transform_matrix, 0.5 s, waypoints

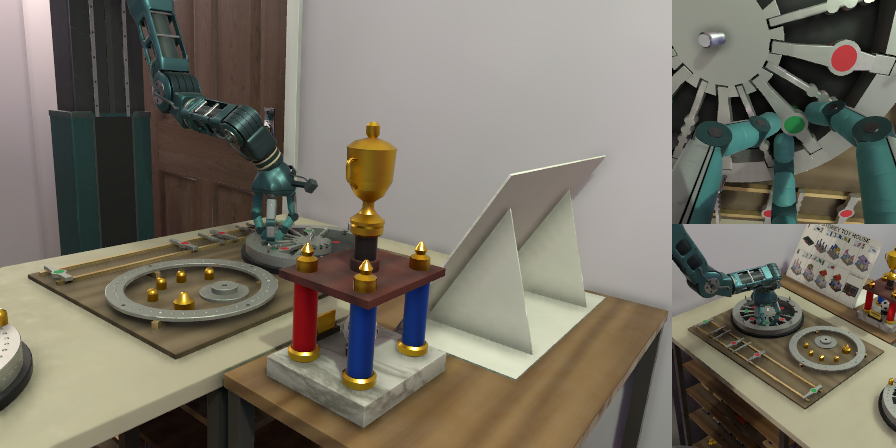R 517 -7 48, 1 -2 -100, -40 -92 1, 21, tips 0 -12 153, 26 15 155, -12 7 153. Base. Camera 1260 -828 353, -56 79 -24, 81 59 5
matrix: 0.917 -0.398 0.011 0.517 -0.398 -0.917 -0.019 -0.007 0.017 0.013 -1.000 0.048; gripper: 0.021; thumb: 0.000 -0.012 0.153; index: 0.026 0.015 0.155; middle: -0.012 0.007 0.153
base: 0.000 0.000 0.000

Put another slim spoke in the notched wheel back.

matrix: 0.917 -0.398 0.011 0.517 -0.397 -0.917 -0.018 -0.007 0.017 0.013 -1.000 0.061; gripper: 0.022; thumb: 0.000 -0.012 0.152; index: 0.026 0.015 0.154
